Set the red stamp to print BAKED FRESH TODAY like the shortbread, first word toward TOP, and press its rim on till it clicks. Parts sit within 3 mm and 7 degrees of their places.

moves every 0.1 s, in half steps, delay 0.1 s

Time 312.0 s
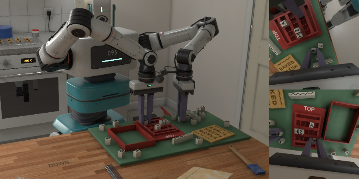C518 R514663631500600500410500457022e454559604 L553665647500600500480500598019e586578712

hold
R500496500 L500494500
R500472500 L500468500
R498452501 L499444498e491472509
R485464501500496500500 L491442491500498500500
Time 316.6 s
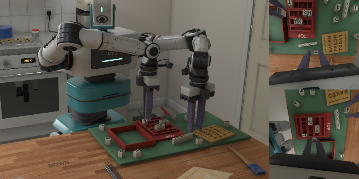C518 R517652618500600500530500405019e448570593 L560656597500600501585500552033e567586671

R513512495499486498500 L512512489497518499500
R504518500 L503518496
R500514500 L500514500
hold
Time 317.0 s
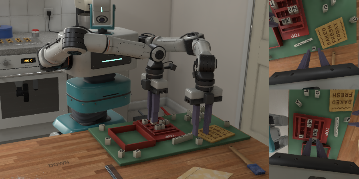C518 R521655616500600500543500410019e451573593 L564658594500600500593500536033e565589669

hold
hold
R500514500 L500510500
R499526498 L501522502500498500500
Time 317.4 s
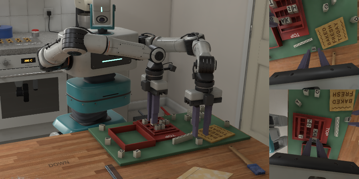C518 R520656616500600500543500410019e451573593 L564660594500600500593500537033e566589670

R499528498 L501526502
R500522500 L500520500
R498518501 L498514501
R500514500500500500503 L500508500500500500485
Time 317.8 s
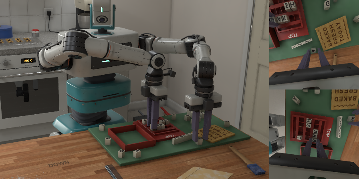C518 R520662616500600500543500410019e451576592 L564664594500600500593500537033e566592670

L500504500
hold
hold
hold
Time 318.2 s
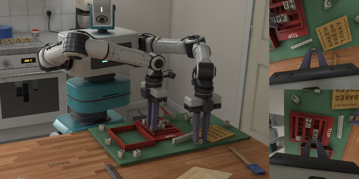C518 R520663616500600500543500410022e452576592 L564665594500600500593500538019e566592669

hold
R500496500 L500494500
R500474500 L500468500
R498452501500498500500 L498442501500498500500
R488462502500494500500 L492440506500488500500
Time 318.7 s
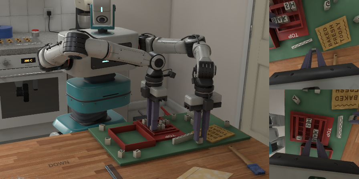C518 R520659616500600500543500410022e451574592 L564660594500600500593500538020e566589670

R471488504500488500510 L483456516500474500500
R446500504500476500500 L469478532500448500500
R421500508500466500500 L456492546500426500500
R405500512500460500500 L448498555500412500500e521468536
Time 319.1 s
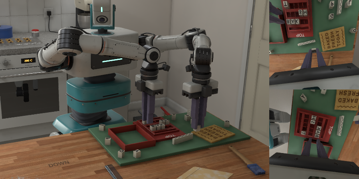C518 R511656617500600500555500417032e441572588 L559652600500600499577500563020e569583676

R398500513500456500500 L442500558501402502500e516462539
R396500512501454502500 L440500561501400502500e511466533
R397500511501454502500e414502487 L441500560501400502500e506468528
R404500510499458503500 L444500557501406502500
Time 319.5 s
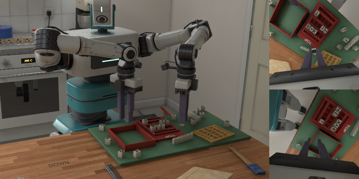C518 R492655619501600500577499436032e426572584 L548652611501600499525501597020e572577682

R413502510499462503500 L450500551501416502500
R436504507501472502500 L464504535503438501500
R461506503501484502500 L479508520503462501500
R482514500 L489514510501482502500
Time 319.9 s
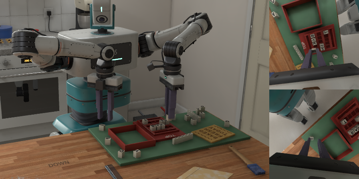C518 R472656621501600500592499461032e408575583 L536652622501600500461501592020e572570687

R496520502501498502500 L497518504501496502500
R501512502 L500514500
hold
hold
